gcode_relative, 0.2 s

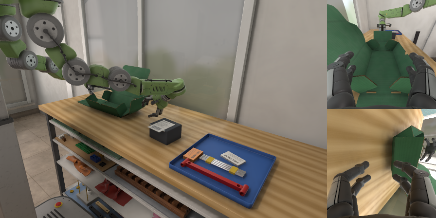R 559 -281 69, 0 74 -67, 0 67 74, 55, tips 19 -35 146, 18 36 146, -18 35 147, -18 -35 146. L 562 144 117, 1 -98 -18, -100 -1 -1, 126, tips 19 72 146, 18 -72 146, -18 -72 146, -18 72 146. Base. Camera -317 -994 508, 77 53 -36, 58 -81 3

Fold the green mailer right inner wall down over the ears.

T1 G91 G1 X0.0 Y0.0 Z0.0 A0.0 B0.0 C0.0 S54.9
T2 G91 G1 X-0.7 Y0.0 Z-5.6 A0.0 B0.0 C0.0 S113.0
T2 M100 (thumb) 0.0 -9.0 0.0
T2 M100 (index) 0.0 9.9 -0.1
T2 M100 (middle) 0.0 10.0 -0.1
T2 M100 (ring) 0.0 -8.9 -0.1
